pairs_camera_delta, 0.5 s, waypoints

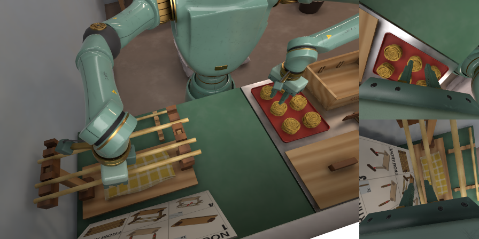R -158 136 487, -20 59 78, -27 -80 53, 27. L 369 -82 742, 8 55 83, -55 -68 50, 30. Base. Camera 731, -9 -53 -84

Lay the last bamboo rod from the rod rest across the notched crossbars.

R: position x=-28 y=-89 z=+6 rotation rx=+1.2 ry=+3.5 rz=-2.5 | L: position x=+0 y=-1 z=+0 | base forward=+0 left=+0 turn_left=+0.0
